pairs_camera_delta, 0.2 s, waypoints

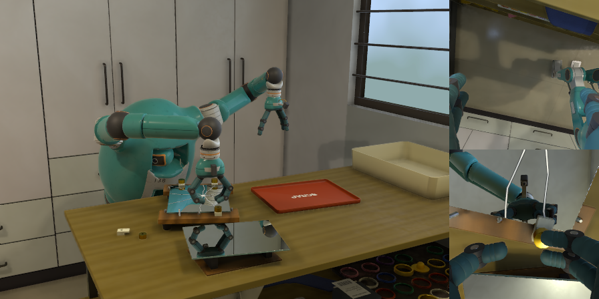R -44 165 1538, 0 97 25, 94 -8 32, 34, tips 0 -26 130, 12 25 131, -12 25 130. L 210 -87 2166, 0 96 26, -79 16 -59, 126, tips 0 75 145, 12 -74 147, -12 -74 147. Base. Camera 640, 0 -97 -26

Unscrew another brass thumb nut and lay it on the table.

R: position x=+22 y=-1 z=+3 rotation rx=+0.0 ry=+6.3 rz=+1.7 grip=+1 thumb thumb_x=+0 thumb_y=+0 thumb_z=-1 index index_x=+0 index_y=+1 index_z=+0 middle middle_x=+0 middle_y=+0 middle_z=+0 | L: position x=+0 y=+0 z=+0
